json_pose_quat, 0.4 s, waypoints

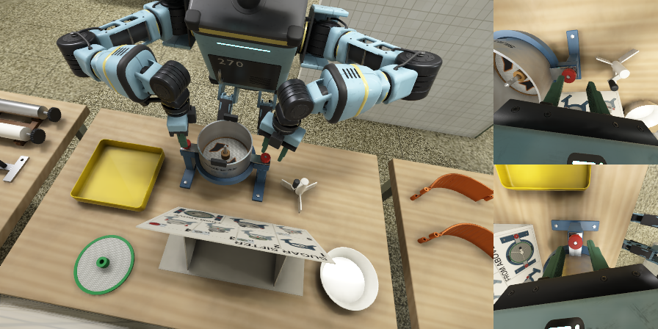R 462 -122 183, -1 0 -100, -97 -25 1, 43. L 465 147 184, 4 -9 -100, 32 94 -7, 43. Base. Camera 897 104 803, -52 -4 -85, -17 98 6
{"right": {"position": [0.462, -0.122, 0.183], "rotation": [0.003, 0.790, -0.613, -0.002], "gripper": 0.043}, "left": {"position": [0.465, 0.147, 0.184], "rotation": [0.027, 0.163, 0.985, -0.041], "gripper": 0.043}, "base": [0.000, 0.000, 0.000]}

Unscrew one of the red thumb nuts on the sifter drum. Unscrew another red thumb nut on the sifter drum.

{"right": {"rotation": [0.002, 0.791, -0.612, -0.002]}, "left": {"position": [0.462, 0.129, 0.189], "rotation": [0.006, 0.390, 0.921, -0.002]}}
